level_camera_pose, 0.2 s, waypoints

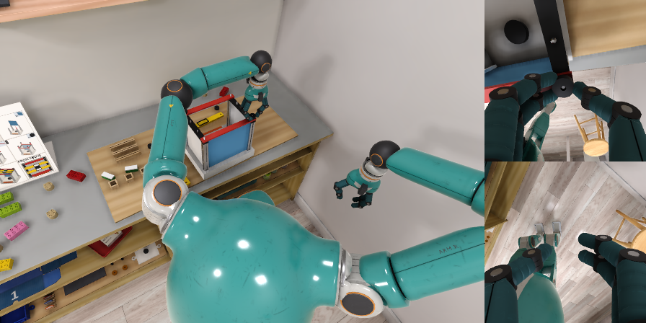R 399 736 433, 0 100 3, 93 1 -38, 31, tips 0 -25 145, 12 23 147, -12 23 147. L 103 740 800, 1 100 0, 94 0 35, 16, tips 0 16 145, 12 -17 146, -12 -15 146. Base. Camera 1001, 6 79 61, 100 -8 0
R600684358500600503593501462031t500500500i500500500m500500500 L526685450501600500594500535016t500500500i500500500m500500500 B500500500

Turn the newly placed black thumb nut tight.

R600684358500600503593501462030t500501500i500499500m500499499 L526685450500600501599500485001t500486494i500511496m500510496
